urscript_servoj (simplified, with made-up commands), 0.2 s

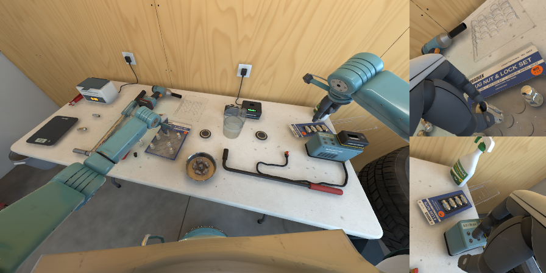R joints 56 64 -41 108 39 -109 89, 479 -461 280, 0 0 -100, 41 -91 0, 17, tips 15 24 125, 15 69 126, 6 43 74. L joints 49 17 -44 68 20 -60 33, 629 168 80, 1 0 -100, -100 3 -1, 5, tips 15 -32 124, 16 -61 125, 7 -44 66. Torso joints 328. Base. Head -4 52. Camera 136 -5 637, 61 -4 -79, -7 -100 0
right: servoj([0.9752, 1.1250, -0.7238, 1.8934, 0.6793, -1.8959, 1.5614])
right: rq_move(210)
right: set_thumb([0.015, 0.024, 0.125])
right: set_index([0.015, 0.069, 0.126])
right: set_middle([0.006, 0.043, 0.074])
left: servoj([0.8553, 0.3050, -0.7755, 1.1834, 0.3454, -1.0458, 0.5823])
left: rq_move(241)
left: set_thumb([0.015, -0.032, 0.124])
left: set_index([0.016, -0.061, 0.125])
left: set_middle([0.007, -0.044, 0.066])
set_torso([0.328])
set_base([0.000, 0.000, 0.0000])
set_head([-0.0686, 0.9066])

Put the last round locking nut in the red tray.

right: servoj([0.9760, 1.1248, -0.7237, 1.8947, 0.6792, -1.8977, 1.5618])
left: servoj([0.8788, 0.3690, -0.7453, 1.3087, 0.3806, -1.1683, 0.5996])
left: rq_move(255)
left: set_thumb([0.018, -0.049, 0.118])
left: set_index([0.018, -0.044, 0.119])
left: set_middle([0.007, -0.044, 0.064])
